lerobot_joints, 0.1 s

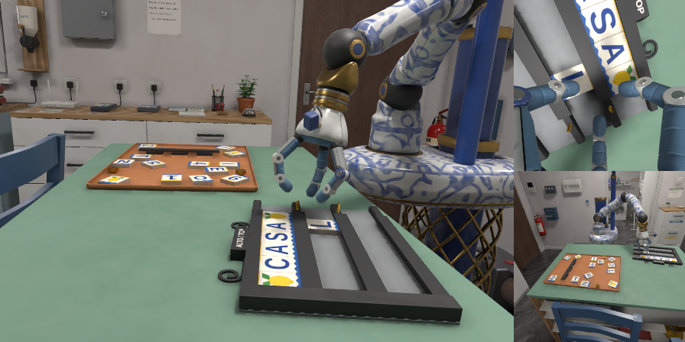R joints -90 50 -57 93 52 47 77, 424 437 59, 24 16 -96, 49 -87 -2, 52, tips 0 -35 139, 29 17 138, -29 17 138. Torso joints 545. Base. Camera 593 1081 259, -12 -96 -24, -99 12 4
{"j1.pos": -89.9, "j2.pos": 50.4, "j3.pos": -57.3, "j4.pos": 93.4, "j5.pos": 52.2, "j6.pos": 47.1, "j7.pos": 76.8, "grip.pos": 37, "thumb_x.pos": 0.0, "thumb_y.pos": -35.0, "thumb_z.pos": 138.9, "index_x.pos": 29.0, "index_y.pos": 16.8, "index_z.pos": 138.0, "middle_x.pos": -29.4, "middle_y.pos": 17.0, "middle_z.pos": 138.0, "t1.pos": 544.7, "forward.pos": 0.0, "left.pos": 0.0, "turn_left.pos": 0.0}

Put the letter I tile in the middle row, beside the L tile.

{"j1.pos": -86.3, "j2.pos": 44.9, "j3.pos": -54.6, "j4.pos": 100.5, "j5.pos": 48.2, "j6.pos": 42.3, "j7.pos": 57.4, "grip.pos": 39, "thumb_x.pos": 0.0, "thumb_y.pos": -37.0, "thumb_z.pos": 138.1, "index_x.pos": 31.9, "index_y.pos": 18.4, "index_z.pos": 138.4, "middle_x.pos": -32.3, "middle_y.pos": 18.5, "middle_z.pos": 138.4, "t1.pos": 544.6, "forward.pos": 0.0, "left.pos": 0.0, "turn_left.pos": 0.0}
